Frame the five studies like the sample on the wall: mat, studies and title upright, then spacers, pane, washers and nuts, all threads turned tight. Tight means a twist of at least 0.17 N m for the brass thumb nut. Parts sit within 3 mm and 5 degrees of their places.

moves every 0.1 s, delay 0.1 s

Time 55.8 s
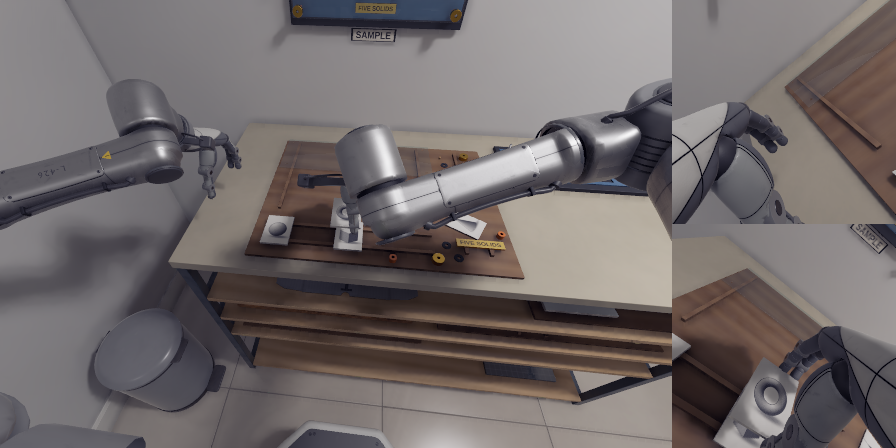C548 R511605354500600501508499600076t511505634i525597635m506597635r489545562e598542321 L439604377500600500483500401089t510501634i526396635m507396635r489457571e364566298

R556496500t500511500r500502499e551494467 L554501480499498500500e533517531
R557495500500498500500t500511500e548492464 L554501480e537516532
R557497499t500511501e546494460 L553504480500499501500e540519531
R557496500500498499500t500511501e542492458 L553502480500499500500e543516530
R556496500t500511500e538490457 L553501479500499500500
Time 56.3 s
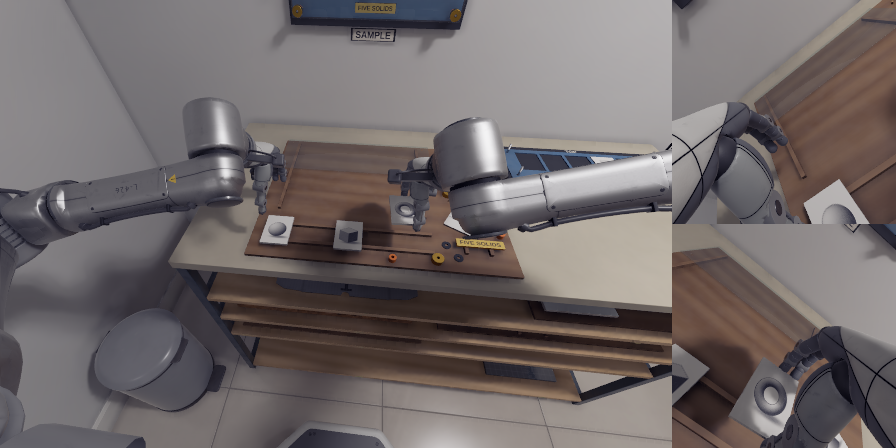C548 R541604354499600500504500600076t511505634i526597635m507597635r489547560e625539302 L467605367500600500486500401089t510501634i526396635m507396635r489457571e381576314

R555496500500499500500t500512500 L552502477500499500500
R552496500500499500500t500512500 L551503477500498500500
R540496499500499500500t500511500 L549507476e549509520
R525497499500499500500t500511500 L544510478500499500500e542498518
R511498500t500511500 L528514485e526498510
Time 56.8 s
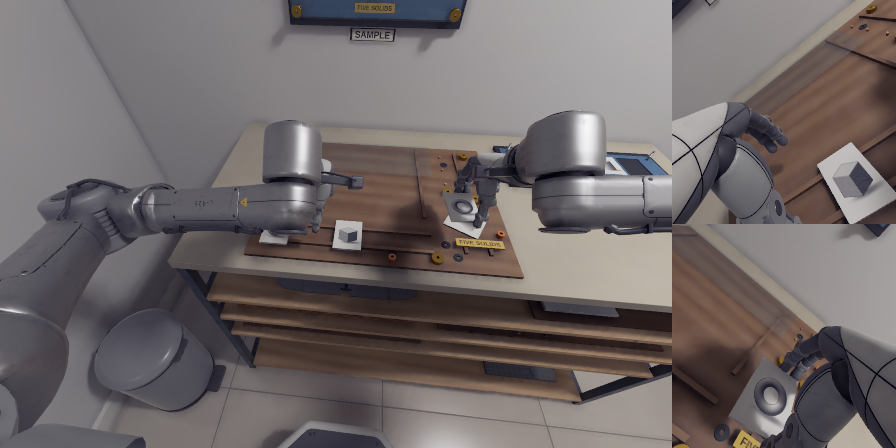C548 R567602355500600500502500600076t511505634i526597635m507597635r489547560e641534280 L494607356500600500489500401089t510501634i526396635m507396635r489457571e406583327

Rt500511500 L512515492e511503502
Rt500511500 L503510496
Rt500511500
Rt500511500
Rt500511500
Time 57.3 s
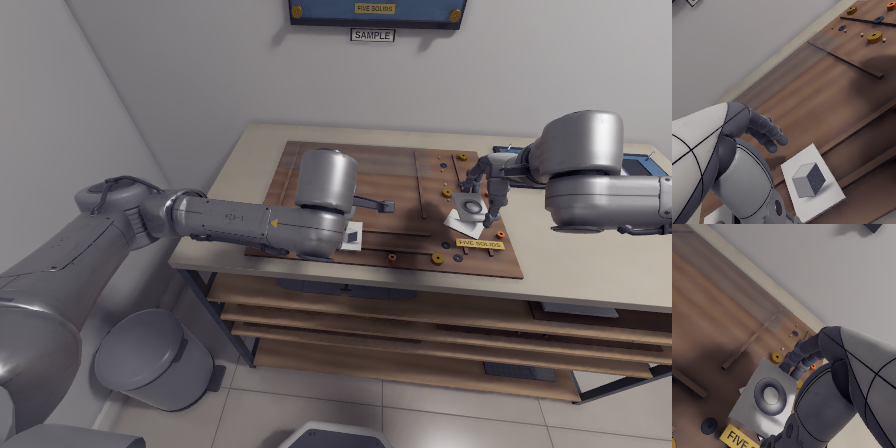C548 R571602355500600500501500600076t511505634i526597635m507597635r489547560e642534278 L503613352500600501489501401089t510501634i526396635m507396635r489457571e414583330

Rt499511500
R499499499t499511500
Rt499511500
Rt499511500
R498499499t499511500 L498499500
R497499499t499511500
Rt499511500
Rt499511500
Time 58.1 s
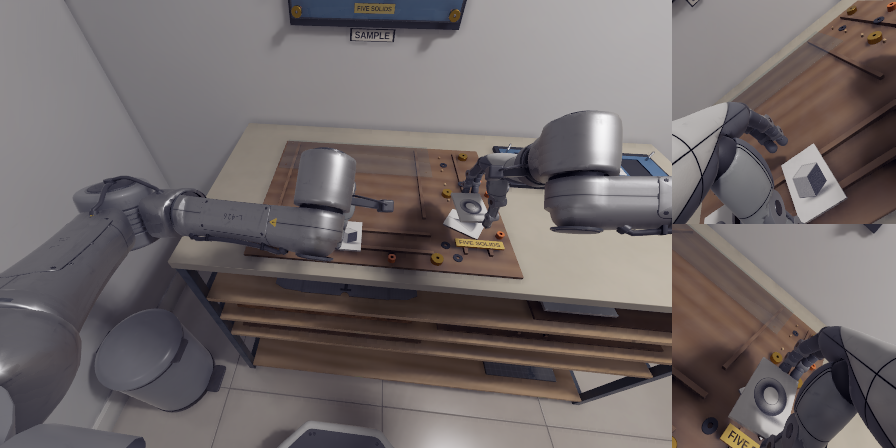C548 R570602355500600500501500600076t511505634i526597635m507597635r489547560e642534278 L502613352500600500489500401089t510501634i526396635m507396635r489457571e413583330

Rt499511500
Rt499511500
Rt499511500 L499503500
Rt499511500 L499508501499499500500
Rt499511500 L499514501
Rt499511500 L499517501
Rt499511500 L499516500t501496500i500505500m500504500
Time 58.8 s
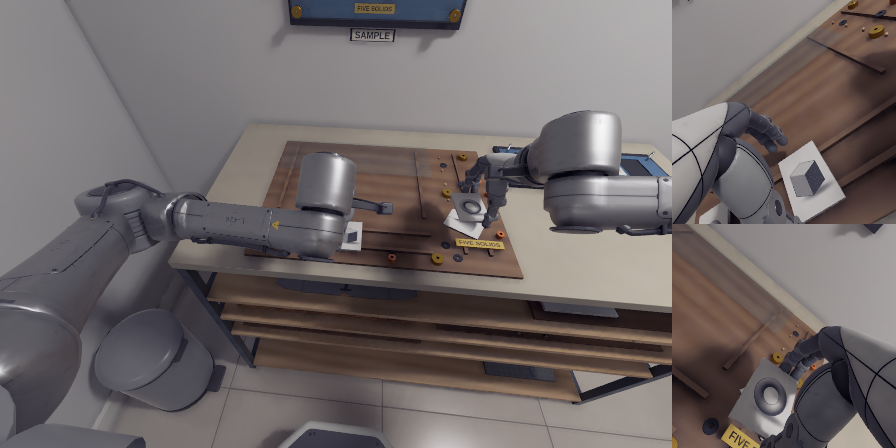C548 R570602355500600500501500600076t511505634i526597635m507597635r489547560e642534278 L502616352500600499490499400089t510501634i526396635m507396635r489457571e413585329

Rt499511500 L499511499t501495500i500506500m500505500
Rt499511500 Lt501495500i500506500m500505500
Rt499511500 L499501499t501495500i500506500m500505500
Rt499511500 Lt501495500m500505500
Rt499511500 Lt500497500i500502500m500501500
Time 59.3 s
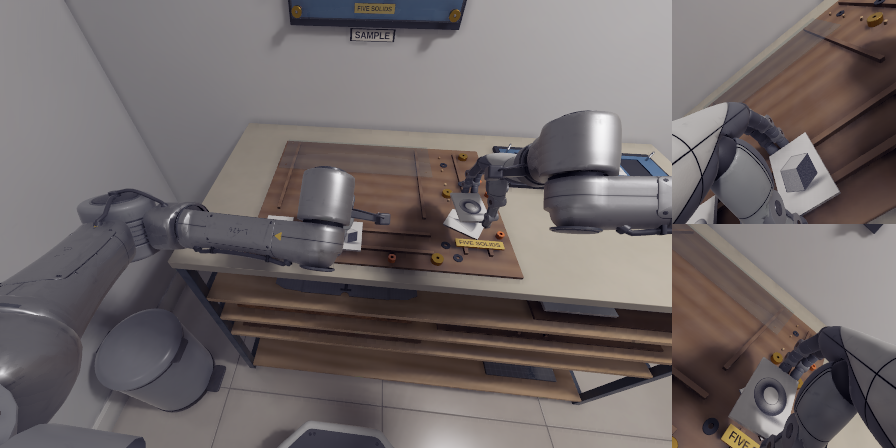C548 R570602355500600500501500600076t511505634i526597635m507597635r489547560e642534278 L502621353500600499490499400078t511496634i526402635m507402635r489457571e412588327

Rt499511500 Lt500493501i499504501m500502500r500500498
Rt499511500 L500499499t500488501i499506501m500504500r500500497
Rt499511500 Lt500488501r500500497
Rt499511500 L499496499t500488500r500500497
Rt499511500 L499490499t500489500r500500497
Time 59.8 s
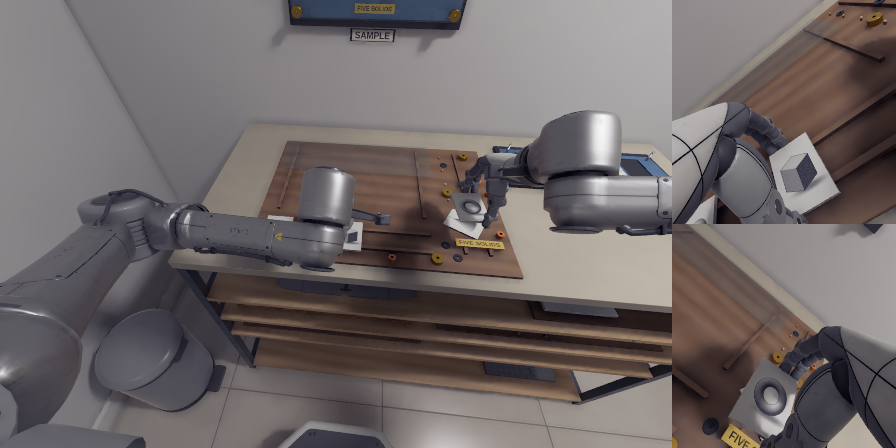C548 R570602355500600500501500600076t511505634i526597635m507597635r489547560e642534278 L502621353500600499490499400076t511495634i526403636m507403635r489457568e412588327

Rt499511500 L499480499t500489500m499505500r500500497
Rt499511500 L500470499t500490500i500507500r500499497e502479510
Rt499511500 L499469499t500490500r500499497e500468513
Rt499511500 L499475500t500489500r500499497e499469511
Rt499511500 L499485500t500489500r500499497
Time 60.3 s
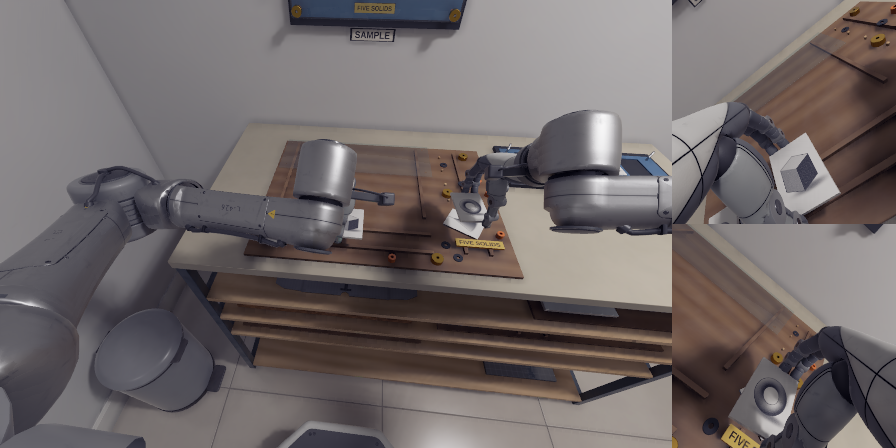C548 R570602355500600500501500600076t511505634i526597635m507597635r489547560e642534278 L502609353500600500490500400076t511495634i526404635m507403636r489456563e413579331

Rt499511500 L499493499t500489500i499506500
Rt499511500 Lt500489500r500499498
Rt499511500 Lt500489500r500498499
Rt499511500 Lt500489500m500504499
Rt499511500 Lt500489500 B501498500
Rt499511500i500495501 Lt500489500 B502492500
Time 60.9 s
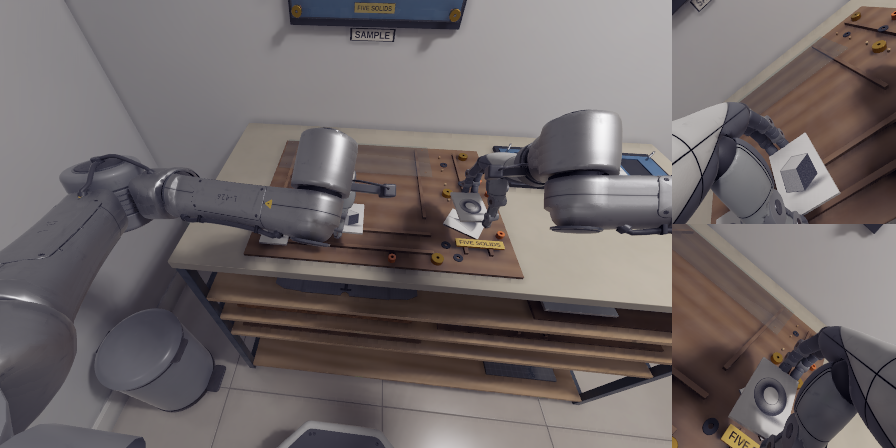C548 R570602355500600500501500600076t511505634i526597635m507597635r489547560e642534278 L502607353500600499490499400076t511495634i525404635m506403635r489453560e413575333

Rt499511500 Lt499489500 B504483500
Rt499511500 Lt499489500 B506474499
Rt499511500 Lt499489500 B508465499
Rt499511500 Lt499489500i500506500 B510457499
Rt499511500 Lt499489500 B512451499
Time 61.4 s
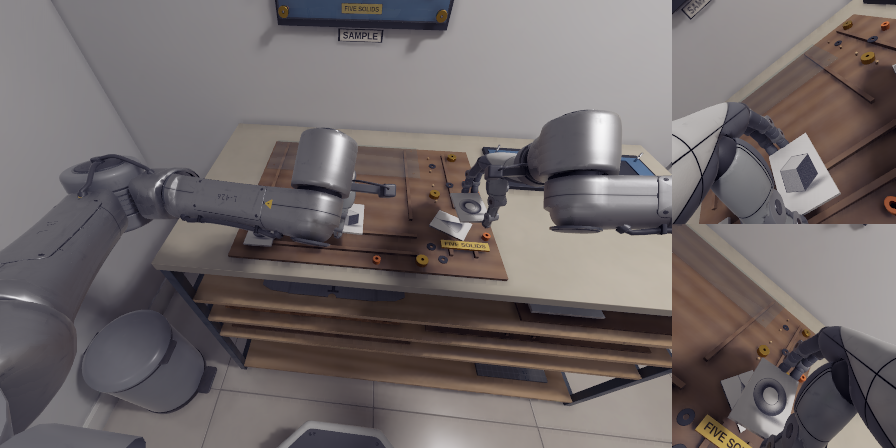C548 R570602355500600500501500600076t511505634i526597636m507597635r489547560e643534278 L502607353500600499490499400076t511495634i525404635m507403635r489453560e413575333

Rt499511500 Lt499489500 B514445499
Rt499511500 Lt499489500 B515440499
Rt499511500 Lt499489500 B516436499
Rt499511500 L501499499t499489500 B516433498
Rt499511500 Lt499489500 B517431498
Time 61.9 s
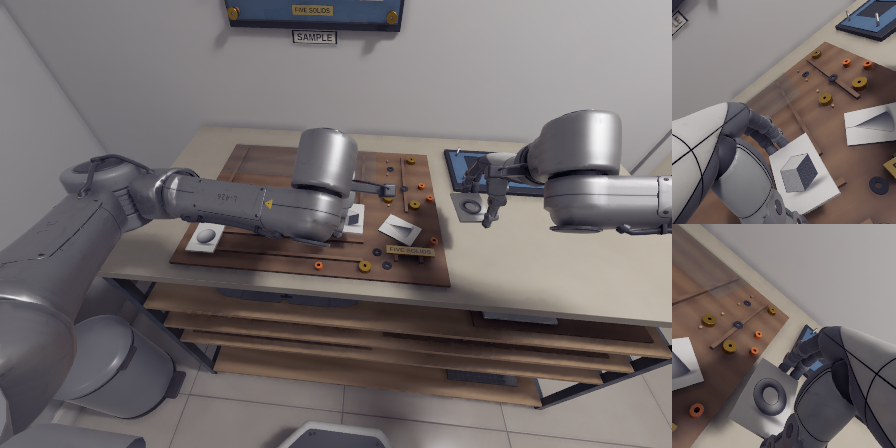C548 R570602355500600500501500600076t511505634i526597636m507597635r489547560e642534278 L502607353500600499490499400076t511495634i526404635m507403635r489453560e413575332

Rt499511500 Lt499489500 B517431498
Rt499511500 Lt498489500 B517433498
Rt499511500 Lt498489499 B516435499
Rt499511500 Lt498489499 B515438499
Rt499511500 Lt498489500m501504500 B514442499
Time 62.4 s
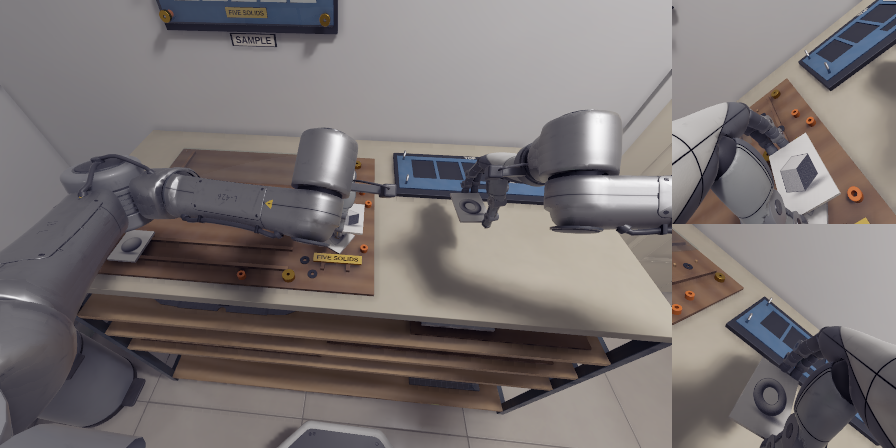C548 R570602355500600500501500600076t511505634i526597636m507597635r489547560e642534278 L502607353500600499490499400076t511495634i526404635m507403635r489453560e412575332

Rt499511500 Lt498489500 B512448498
Rt499511500 Lt498489500 B511455499
Rt499511500 Lt498489500 B509462499
Rt499511500 Lt498489500m499504500 B507470499
Rt499511500 Lt498489500 B505479499
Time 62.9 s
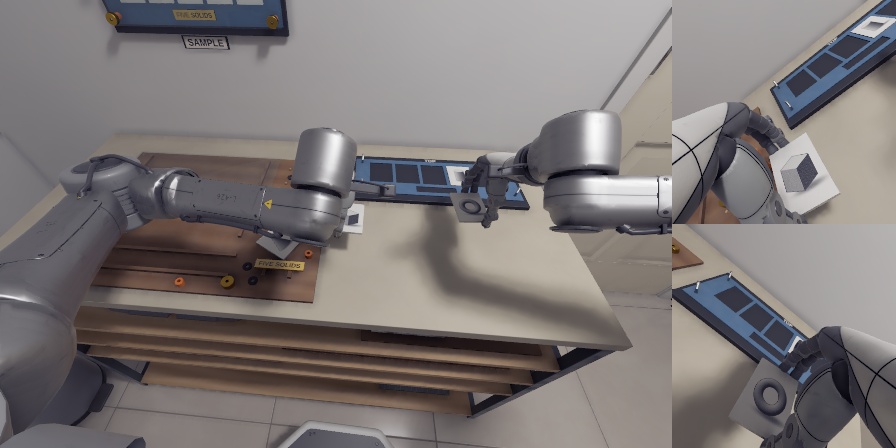C548 R570602355500600500501500600076t511505634i526597636m507597635r489547560e641534278 L502607353500600499490499400076t511495634i526404635m508403635r489453560e412575332

Rt499511500 Lt498489500 B503488500
Rt499511500 Lt498489500m500504500
Rt499511500 Lt498489500
Rt499511500 Lt498489500
Rt499511500 Lt498489500
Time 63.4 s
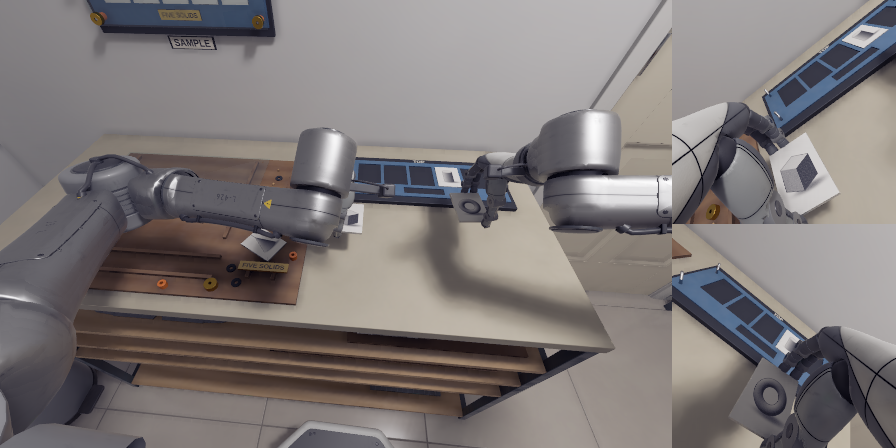C548 R570602355500600500501500600076t511505634i526597636m507597635r489547560e642534278 L502607353500600499490499400076t511495634i526404635m507403635r489453560e412575332

Rt499511500 Lt498489500
Rt499511500 Lt498489500
Rt499511500 Lt498489500
Rt499511500 Lt498489500
Rt499511500 Lt498489500
Rt499511500 Lt498489500
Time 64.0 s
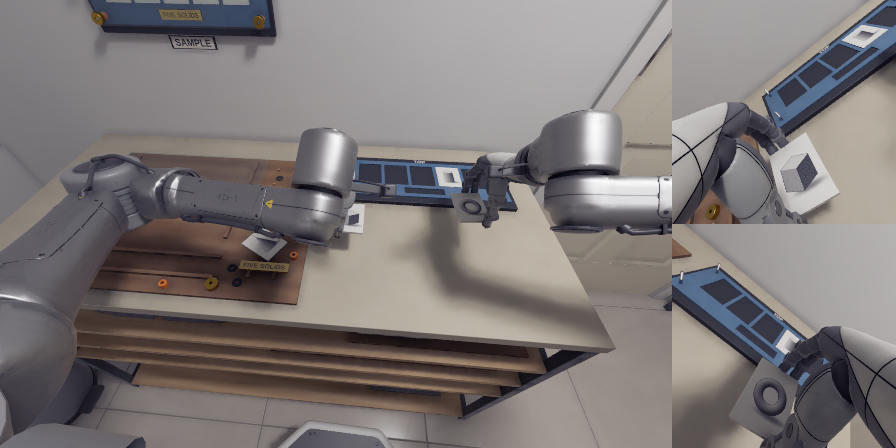C548 R570602355500600500501500600076t511505634i526597636m507597635r489547560e642534278 L502607353500600499490499400076t511495634i526404635m507403635r489453560e413575333

Rt499511500 Lt498489500
R502499504t499511500 L501499505t498489500
R505500510500501499500t499511500 L504499512501500501500t498489500
R511502520501501497500t499511500 L509499525501500503500t498489500
R517503531501502495500t499511500 L513499537501500504500t498489500
R521503538501502495500t499511500 L515499545502499505500t498489500
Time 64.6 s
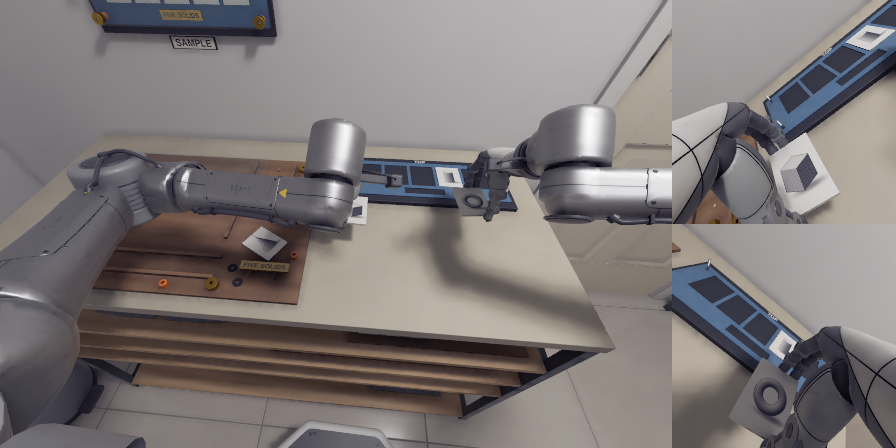C548 R574603361503600500502500600076t511505634i526597636m507597635r489547560e642534280 L505607361497600500490500400076t511495634i526404635m507403635r489453560e415574334

R522503540502502495500t499511500 L516499548503499505500t498489500e524487509
R523503540502503494500t499511500e488504519 L516499549503500505500t498489500e527485509
R523503541502503494500t499511500e486504521 L516499549502500504500t498489500e530486508
R522504541502502494500t499511500e485506522 L516499549503500504500t498489500
R522505541502502494500t499511500e484507522 L516500549503500505500t498489500
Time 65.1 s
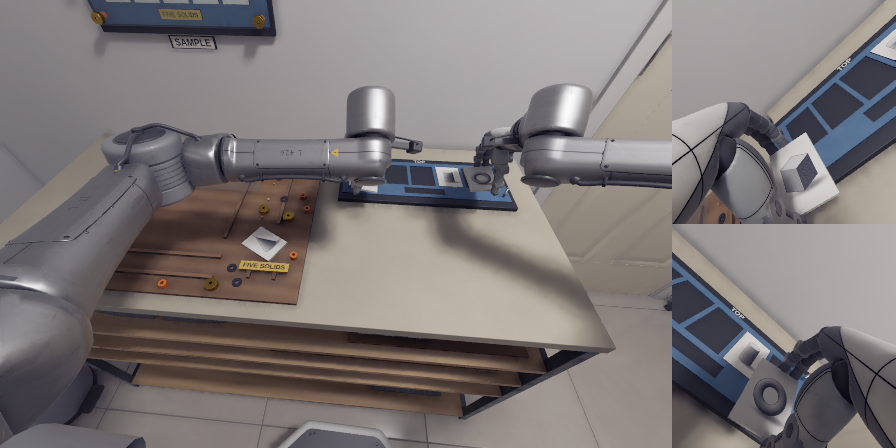C548 R586605383512599501506498600076t511505634i526597636m507597635r489547560e636536288 L513607387487599502491501400076t511495634i526404635m507403635r489453560e429567338

R521510538502503494500t499511500 L515505546503499504500t498489500
R519515533502502495500t499511500 L514511542503499504500t498489500
R512517521502501496500t499511500 L509515528t498489500
R505515509t499511500 L504515512t498489500
R500509501t499511500 L500510502t498489500
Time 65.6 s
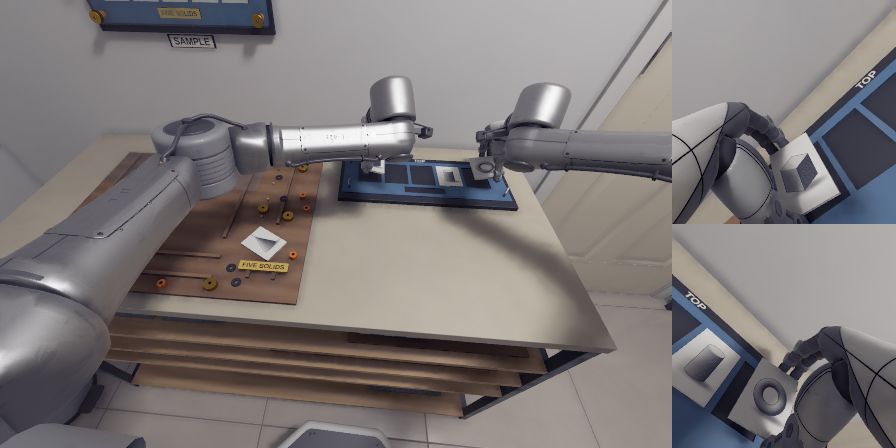C548 R596612400520598502509496599076t511505634i526597636m507597635r489547560e628541297 L520612407479598504492503400076t511495634i526404635m507403635r489453560e446564339

Rt499511500 Lt498489500
Rt499511500 L499500499t498489500
Rt499511500 L499499499501500500500t498489500
Rt499511500 Lt498489500
Rt499511500 L499499499t498489500
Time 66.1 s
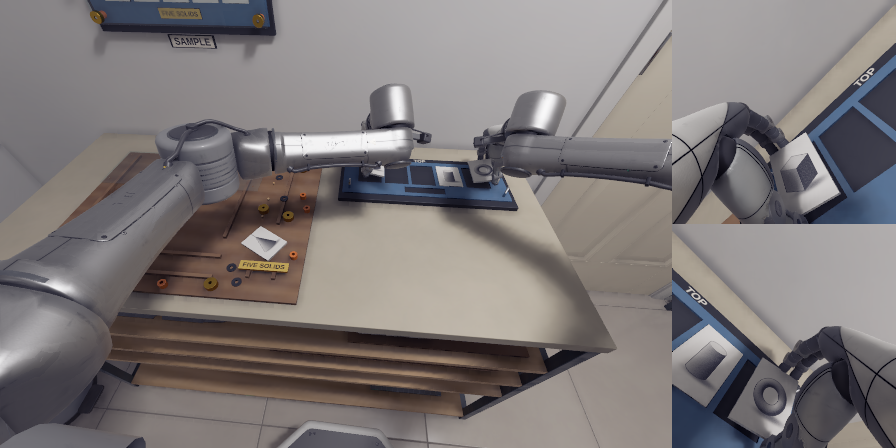C548 R596614400520598503509495599076t511505634i526597636m507597635r489547560e628543298 L520614408480598506492504400076t511495634i526404635m507403635r489453560e447565339

Rt499511500 Lt498489500
R498501501t499511500 L498501500t498489500
R496504503t499511500 L497504501t498489500
R495507503t499511500 L495506502t498489500
R495507503t499511500 L495507502500499500500t498489500
R497507502t499511500 L496507501t498489500
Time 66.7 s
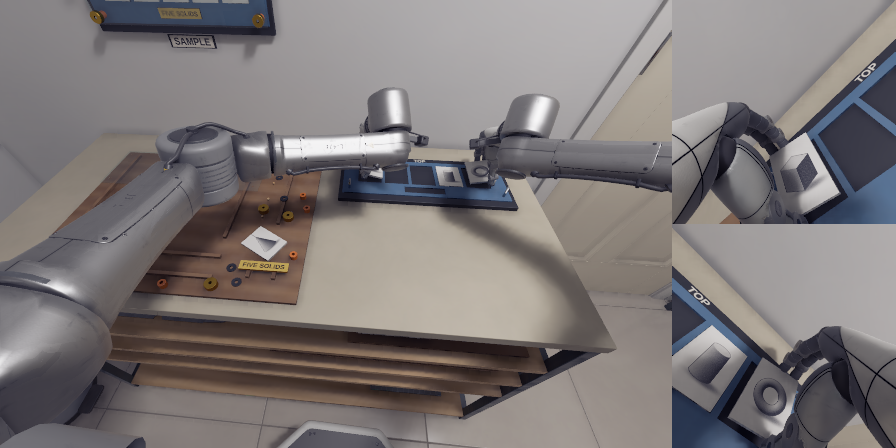C548 R595616401520598503509495599076t511505634i526597636m507597635r489547560e627544299 L519616409480598506492504400076t511495634i526404635m507403635r489453560e447566339

R499507500t499511500 L499507499t498489500
R498505498t499511500 L500505498t498489500
R497502498t499509500i500496500m500495500 L500502498t498490500i500505500
R497499498t500504500i500498500m500498500 L500500497t499496500i500502500m500501500e503498500
R497499498t500499500i500501500m500501500 L500500497t500501500i500499500m500499500
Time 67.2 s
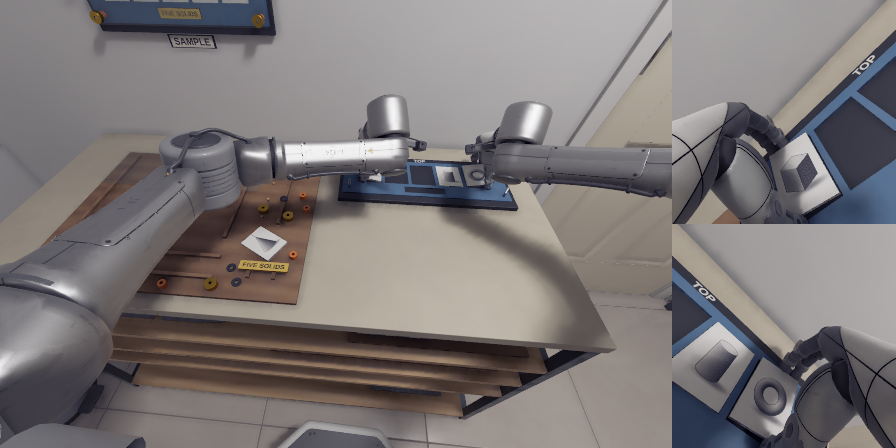C548 R594619402520598503509495599076t511505634i526597636m507597635r489547560e627547300 L519619409479598506493504400076t511495634i526404635m507403635r489453560e447568338

R498499498 L500499498
Ri500501500m500501500 Lt500501500i500499500m500499500
Rt500499500i500501500m500501500 Lt500501500i500499500m500499500
Rt500498500i500503500m500502500 Lt500502500i500498500m500497500
Rt499496500i500504500m500504500 Lt499505500i500494500m500494500r500501502
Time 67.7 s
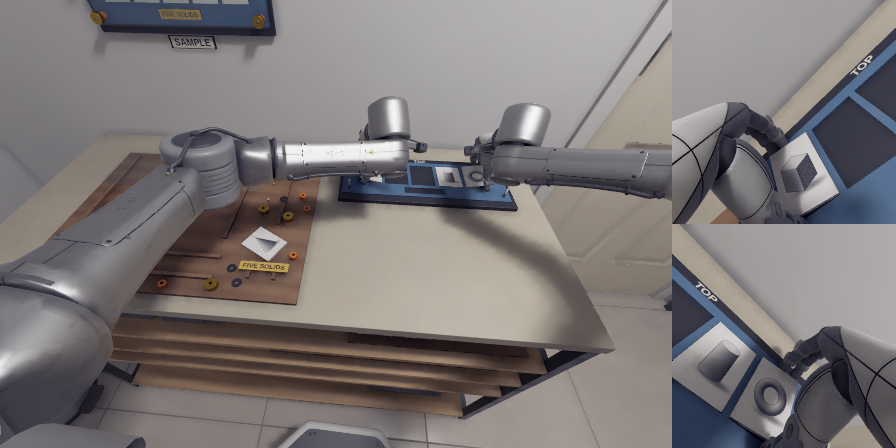C548 R594620401520598503509495599080t511503634i526599636m507599635r489547560e627547300 L519620408480598506493504400080t511497633i526402635m507401635r489453560e447568339

Rm500504500r500499503 Lm500496500r500503506
Rm500503500r500497506 Lr500503507
Rt500499500r500497507 Lr500502507
R499498499i499501500r500498507 Lr500501505
R499494499r500499505 L499495499t500499500i499500500
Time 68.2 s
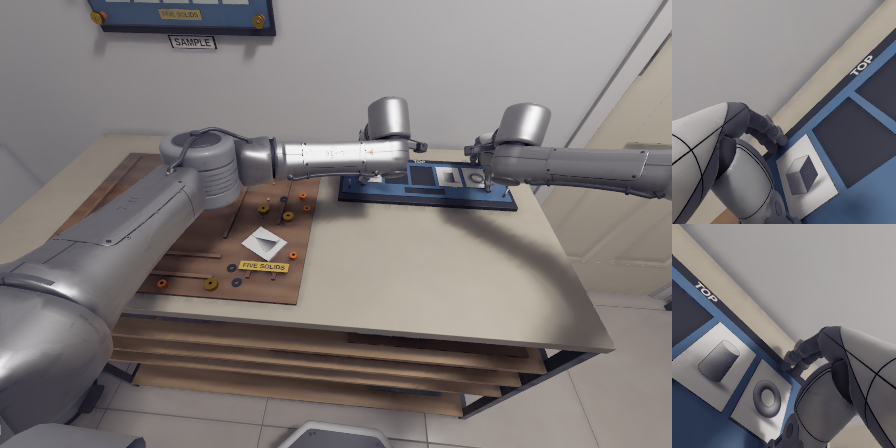C548 R594620401520598503509495599088t510499634i526602636m507603635r489544567e627547300 L519619408480598506493504400090t510502633i526396635m507397635r489456568e447568339

R499488499 L499489499m499500500r500500502
R499479499r500500502 L499479499
R499471499 L499471499
R499472498e499484500 L499473499
R499480498 L499481498
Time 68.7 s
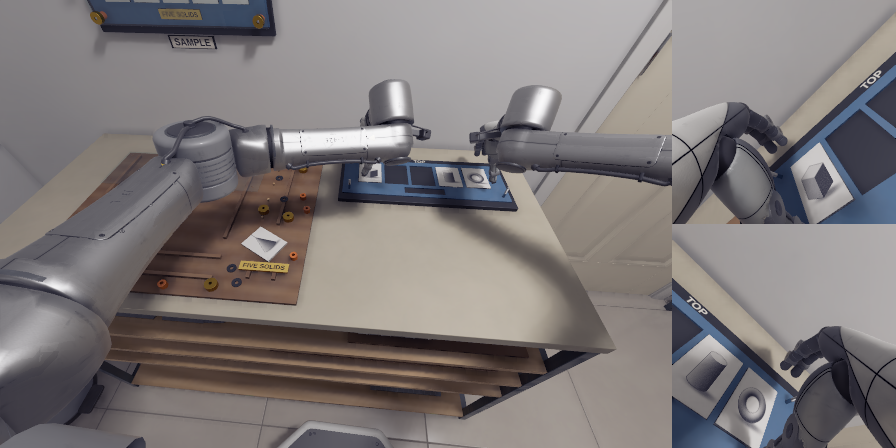C548 R594610401520598504509494599089t510499634i525603636m507603635r489543571e627543299 L519610408480598506493504400089t510501634i525396635m506397635r489456571e447564339

R499490499499500500500 L499490499
hold
hold
hold
L499498498
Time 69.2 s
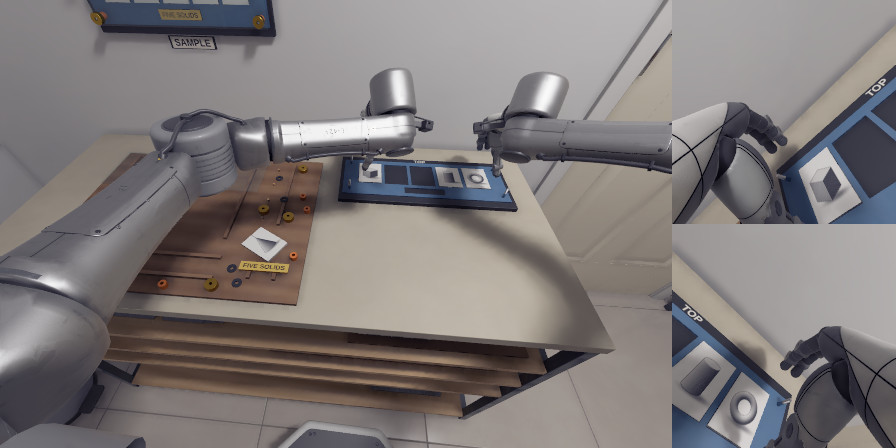C548 R594607401520598503509496599089t510499634i525603636m507603635r489543571e627539299 L519607408479598506493504400089t510501634i525396635m506397635r489456571e447562340

R499498499t500499500i500501500m500497500
Rt500497500i497504500m499480494
Rt499494500i493507499m499454476
Rt499493500i493507499m500452456
Rt499495499i494504499m500467457
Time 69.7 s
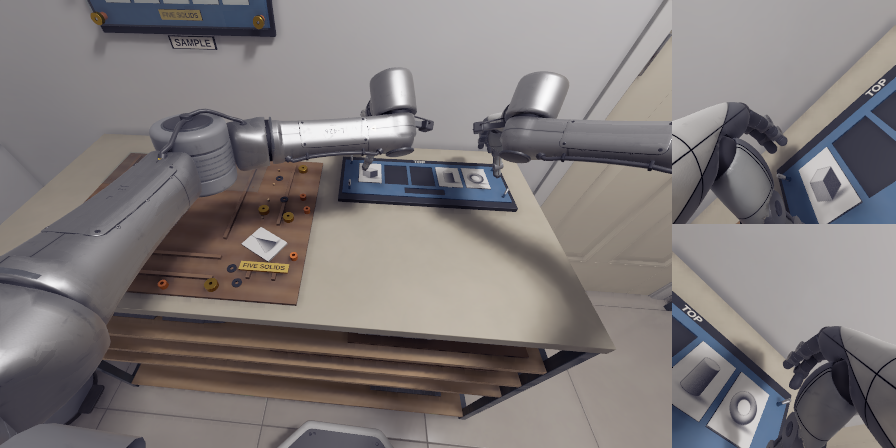C548 R594607401520598503509495599079t509494634i521609635m506569621r489543571e627539299 L519607408480598506493504400089t510501634i525396635m506397635r489456571e447562340

Ri498502499m501488470
Rt500499500i499500500
Ri499500500m500499494
R498499499t500501500i499500500 L498499499
R495499497500497500500t500504501i499495501 L493499497
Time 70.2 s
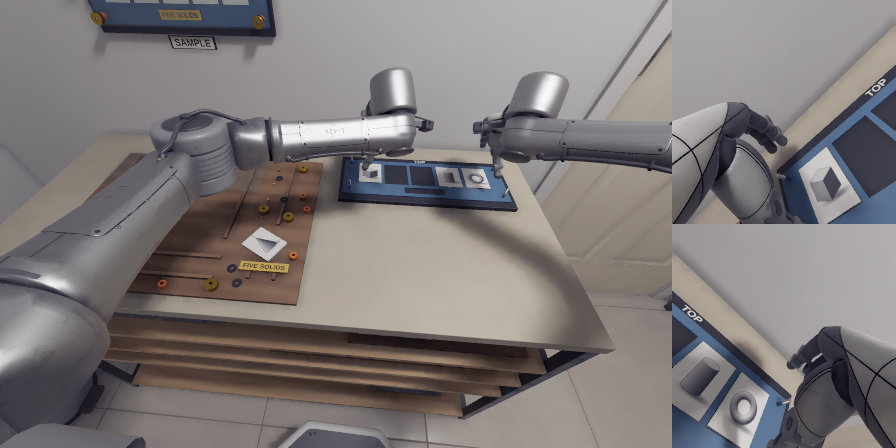C548 R594607401520598503509495599073t509490633i517611635m506547581r489543571e627539299 L519607408480598506493504400089t510501634i525396635m506397635r489456571e447562340

R490498495500494500500t501507501i500491501 L485499494
R481498491500490501500t501509500i500490500 L471499488500500499500e469502500
R472498488500485501500t502511500i500490500 L457499483499500498500e453502498
R467498486500482501500t502509500i500490497 L449499480499500498500
R466499485500481502500t502509497i500490494 L448499479499500498500
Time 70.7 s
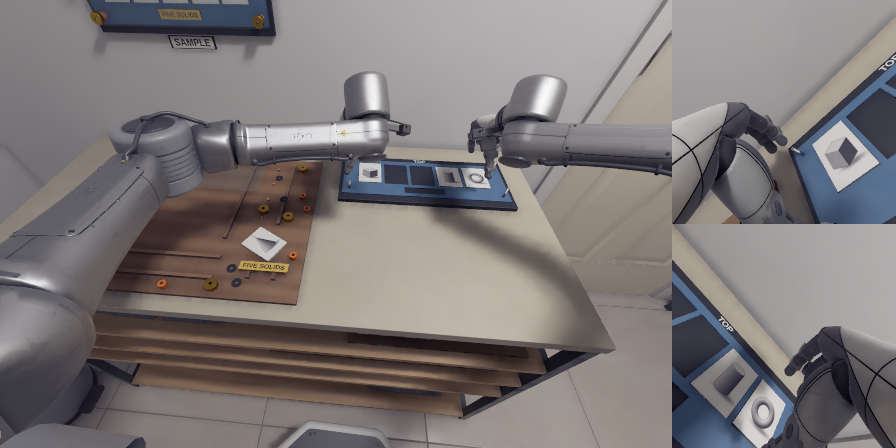C548 R585607398518598506491495599054t511502634i516598636m506547580r489543571e628539298 L506607403481598506493505400089t510501634i525396635m506397635r489456571e433563339

R467500485499481502500t502510494i500496497 L447500479
R467500485499481502500t501506496i500496496e498496502 L447499479499500499500
R466499485499480502500t501504496 L447499479498500498500
R466499485499480501500t500502500i500496499m500500499 L446499479498500498500e449498478
R466499485498481501500t500499499i500500499m501500500 L446500479e449494475
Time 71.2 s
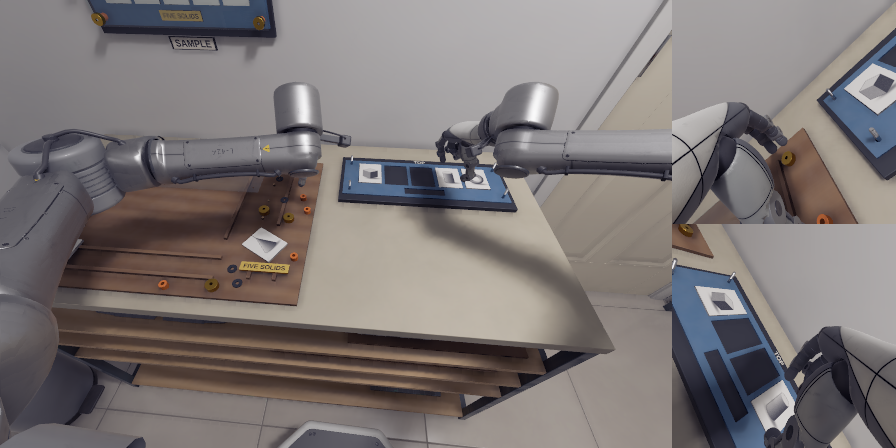C548 R567607390513599511457496590038t513514629i516587629m506547580r489543571e629538297 L479607392485599505492504400089t510501634i525396635m506397635r489456571e404565331

R466499485498481502500t500501500i500499500 L447500479499500499500
R466499485498481502500t500505499i500496499m500500498r500500498 L447499479499500498500
R466499485499481501500t500501499i500501500m499500500r500501500 L447500479499500498500
R467498486499481501500i500502499r500500501 L448499479499500498500
R467499486498481501500m500500501r500500501e485489513 L448499479498500498500e459482460
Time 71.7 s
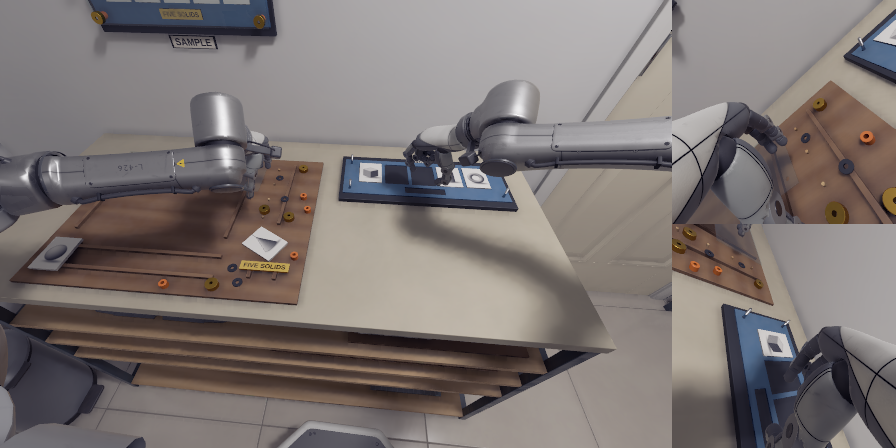C548 R549607383507599512428497569034t513516628i516586629m506547579r489544571e626534300 L451607381488599504492504400089t510501634i525396635m506397635r489456571e377561315

R467499485498481501500e483488514 L448499479e461478457
R467499485498481501500 L448499479499500499500e466478455
R467499485498480501500 L449500479499500498500e469474453
R467499486498481500500 L449499479
R467500486499481500500 L448499479499500498500
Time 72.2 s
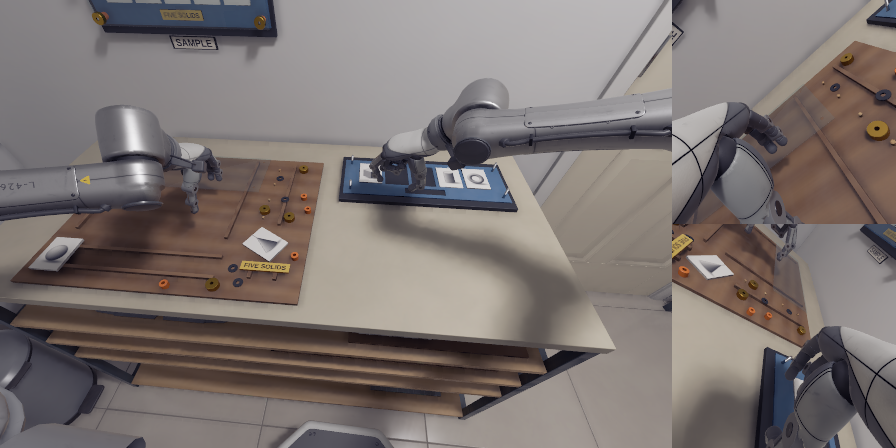C548 R531607376502599510408498540037t513514627i516588628m507547580r489544571e618529307 L424607370491600503492502400089t510501634i525396635m506397635r489456571e357549290

R467499485499481500500 L449498479
R468499485498481500500 L449499479499499498500
R468499486498481500500 L449499479
R468499486498480500500 L449499479500500498500
R467500485498480500500e474512516 L449498479
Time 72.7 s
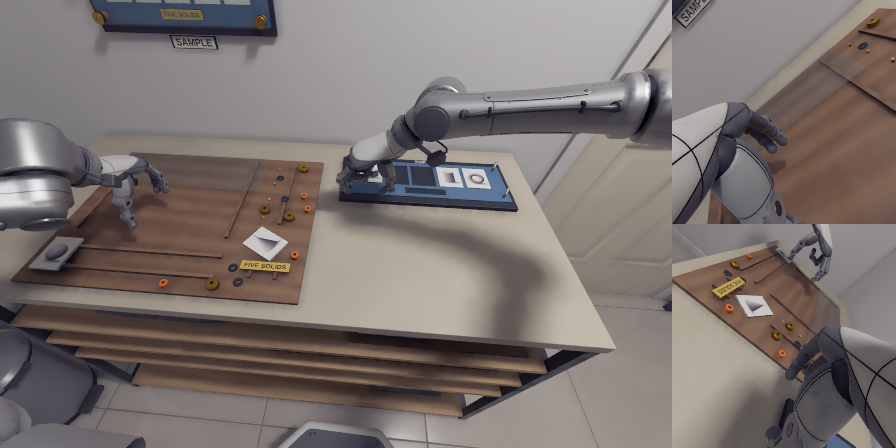C548 R513607369499600508400499505037t513514627i516588628m507547580r489544571e608533315 L396607359494600502492501400089t510501634i525396635m506397635r489456571e350530265

R467499486498481500500e471511516 L449498479499500498500
R467499486499481500500e469512516 L449499479
R468499486499481499500e467512515 L449500479499500498500
R468499486499481499500e465511514 L450499478
R467499486498481499500e462512513 L452502479500500499500e506489494
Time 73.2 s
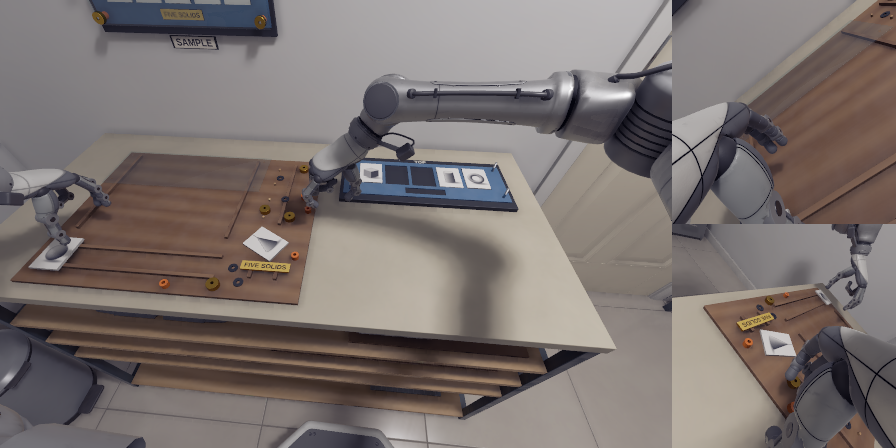C548 R495607361498600505405499470037t513514627i516588628m507547580r489544571e593539323 L369607348498600501491500400089t510501634i525396635m506397635r489456571e354511249

R467499486498481499500e460511512 L454507480500500499500e506488500
R467500486499481499500e458509510 L468512486e503495506
R467499486499481499500e456508508 L484514492499499500500e498505507
R467499485499481499500e454507506 L496510497e496509504
R467500485499481499500e452507504 L500504498e497506502
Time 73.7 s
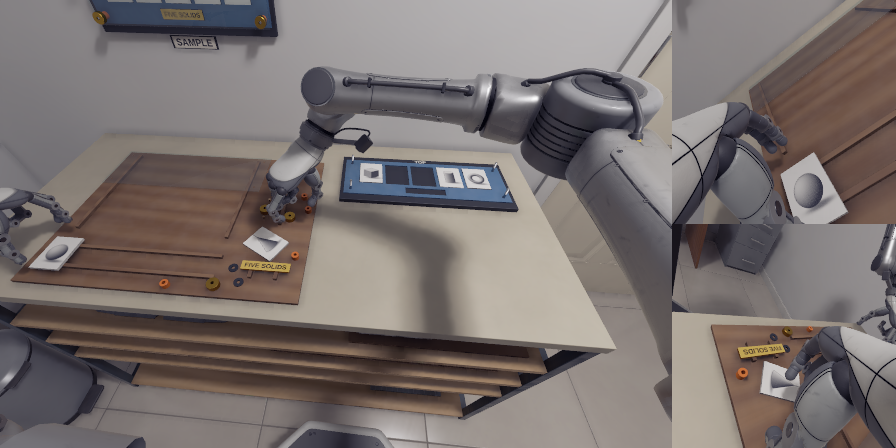C548 R477607354499600501422500438037t513514627i516588628m507547580r489544571e573544328 L352613341500600500492500400089t510501634i525396635m506397635r489456571e357506248

R468506486500482499500e451510502 Le498503501
R470515486500483499500e452514499
R480519490500488499500e463515498
R492519495e482513498
R499512498500499500500
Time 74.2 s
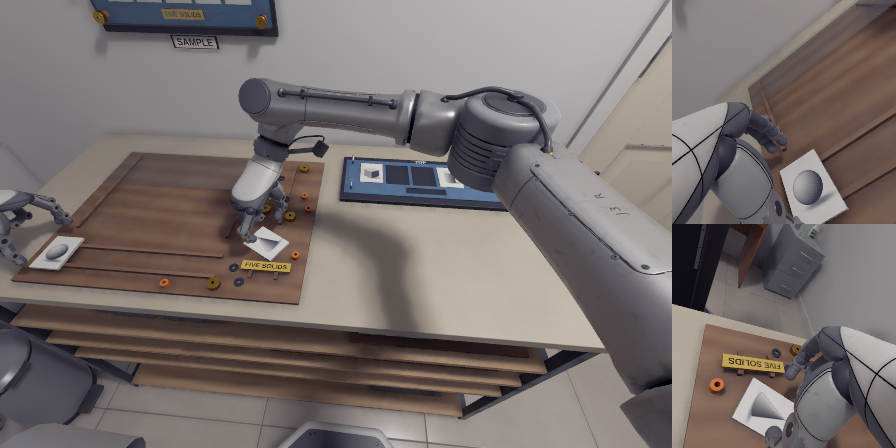C548 R463613348500600500442500419037t513514627i516588628m507547580r489544571e550549329 L352613341500600500492500400089t510501634i525396635m506397635r489456571e357507248

hold
R501499499
hold
hold
hold
hold
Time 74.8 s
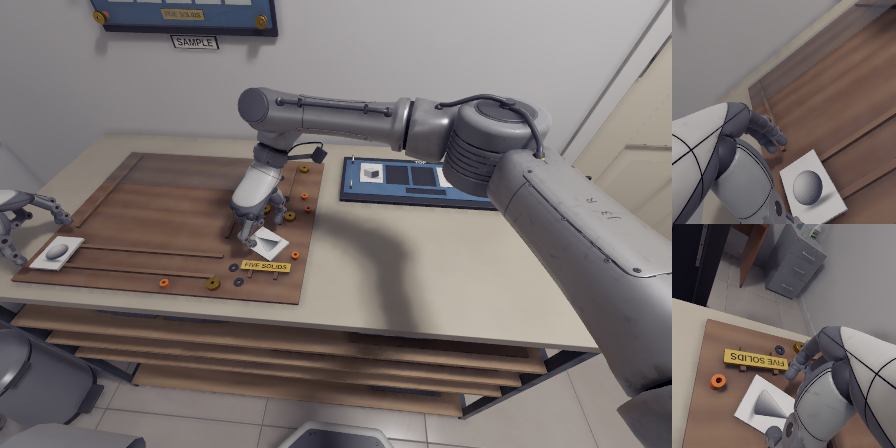C548 R463616348500600500442500418037t513514627i516588628m507547580r489544571e549551329 L352613341500600500492500400089t510501634i525396635m506397635r489456571e356507248

R501499499
hold
R502499499
R503499499
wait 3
R498505498 L498504496
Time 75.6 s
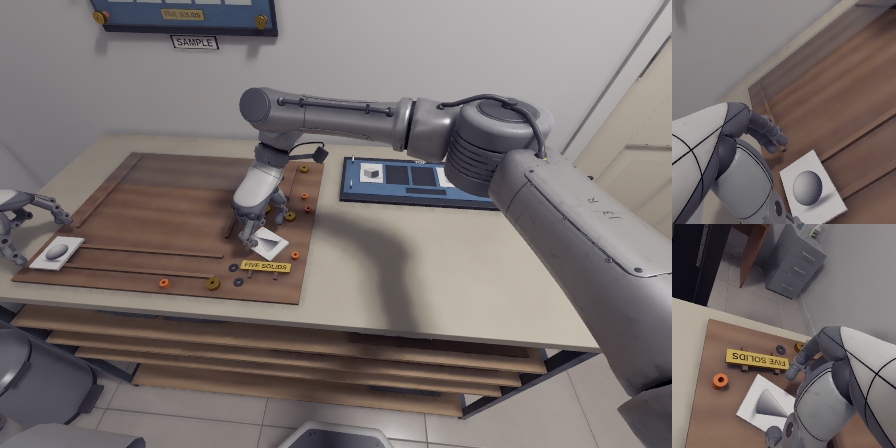C548 R463616348500600500442500418037t513514627i516588628m507547580r489544571e549551329 L352613341500600500492500400089t510501634i525396635m506397635r489456571e356507248

R495511498501499501500 L495510495
R495516498 L496516495
R497518498t501502498i500498498 L499519497t500497500i500503500m500502500
R500514499500500500500t501505495i500494496 L501514498t501494500i500506500m500505500
R501507499i500495496 L503508499t501494500i500506500
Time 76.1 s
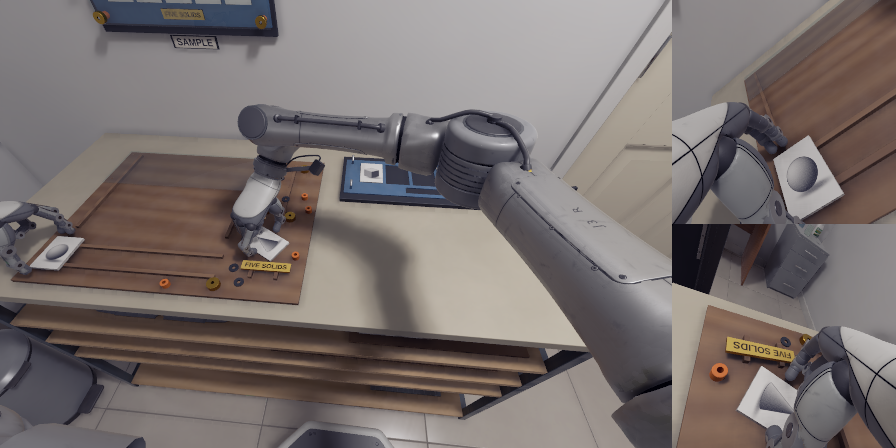C548 R462623348500600500443500418035t514515626i516586627m507547580r489544571e547555328 L350620340500600500492500400086t510500634i525398635m506398635r489456571e354512248

Ri500495498 Lt501494500i500506500m500505500
Rt499499503i500499500 L502501498t501495500i500505500m500505500
R501500499t500503503i501496500m500500498r500500498 Lt500498500i500502500m500501500
Rt500506502i501493499m500500496r500500497 Lt500494501i500503501m500502500
Rt500505500i501494499r500500497 Lt501489501i500505501m500503500r500500497
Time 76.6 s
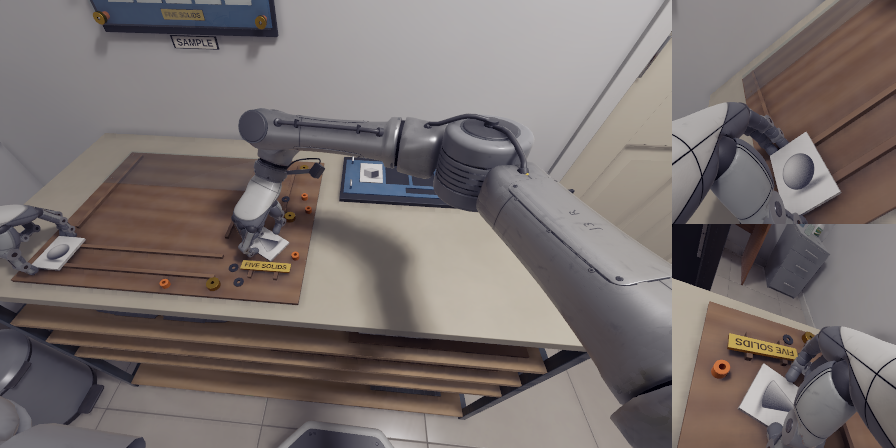C548 R462624348500600500443500418032t514517625i516583625m507547579r489544570e547557328 L350622340500600500492500400077t511496633i525403635m506402635r489456571e353515248

Rt500504499m500500497r500500497 Lt501487501i500506501m500505500
Rt500504499m500500497r500500497 Lt500488500r500500497
Rt500504500m500500497r500500497 Lt500489500r500500497
R501500499t500505500m500500497r500501497 L501499499t500489500r500500497
R501492499t500506500i501493498m500500497 L501493499t500489500r500500497
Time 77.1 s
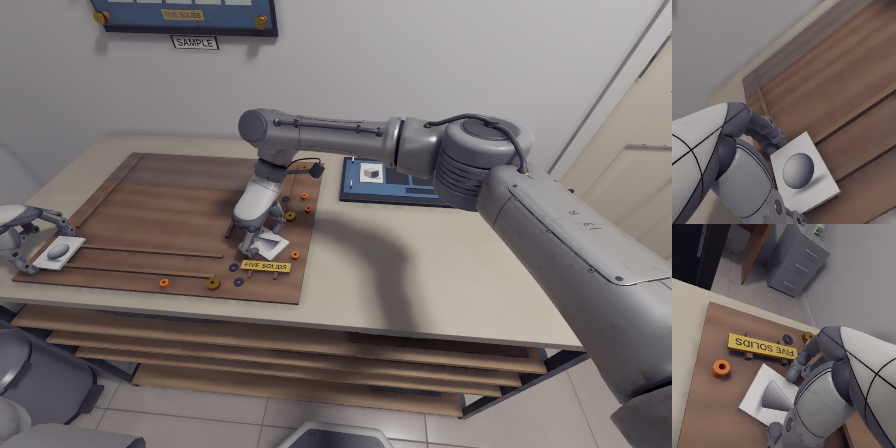C548 R461624348500600500443500418032t514517625i516583624m507547574r489544565e547557328 L350621340500600500492500400076t511494634i526403636m507402635r489456567e353515248

R502482499t500507499i501492498m500500497r500501497e499488502 L501486499t500489500r500499497
R508468503500502500500e507479502 L500474498t500489500r500499497e510479501
R516459509500506501500t501508498m500501497r500501498e516477503 L501467498t500489500r500499497e513474501
R528465518500510502500e528483502 L504471498t500489500e510479500
R539479527500514502500t501508499r500501498e537492502 L504481498t500489500i499506500r500499498
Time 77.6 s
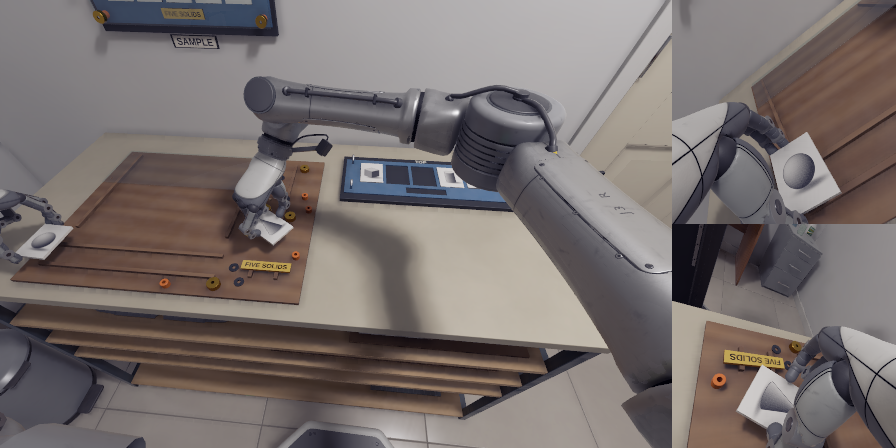C548 R466610351499600501438500421032t514517625i517582624m507548569r489545562e552549329 L350610340500600500492500400076t511494634i526403636m507402635r489455562e357505248

R544491532499517502500e539498500 L502490499500500500500t500489500
R546498533499517502500e538500499 Lt500489500r500498499
R546500532500517502500 Lt500489500
R546499532501517502500 Lt500489500
R547498532501517502500 Lt500489500
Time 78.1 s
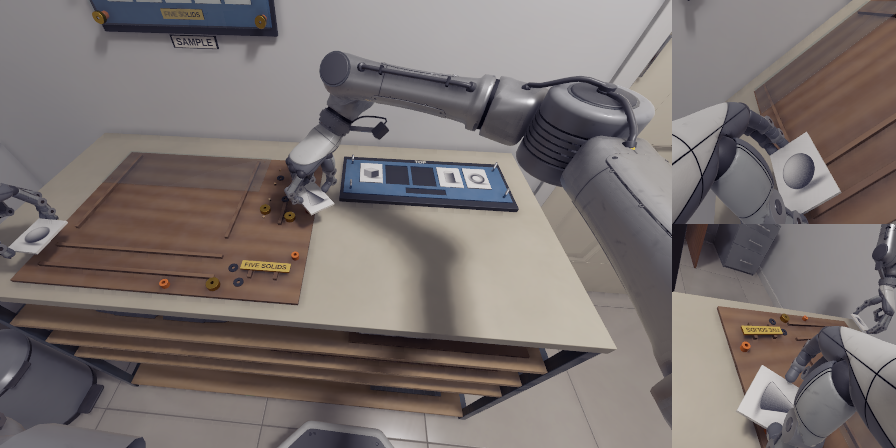C548 R489607368495600501418497444032t514517625i517582624m507548568r489546560e573546328 L350607340500600500492500400076t511494634i525403635m507402635r489453560e359502246

R547499532501517502500e529500494 Lt500489500
R546500532501517502500e525499494 Lt500489500i500506500
R545499532501517502500 Lt500489500
R545499532501517502500 Lt500489500
R546499532502517502500 Lt500489500
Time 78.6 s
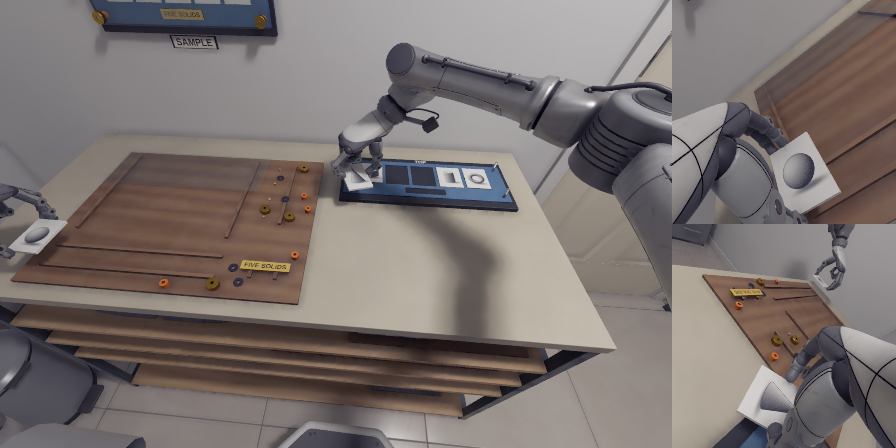C548 R513607386492600504404494472032t514517625i517582624m507548568r489546560e589547325 L350607340500600500492500400076t511494634i526403635m507402635r489453560e358502246

R546499532502517502500e515502494 Lt500489500
R546501531502517502500e512502495 Lt500489500
R542509529502516501500e506507497 Lt500489500
R537516526502514501500e502512498 Lt500489500
R523519516502509501500e498513501 Lt500489500
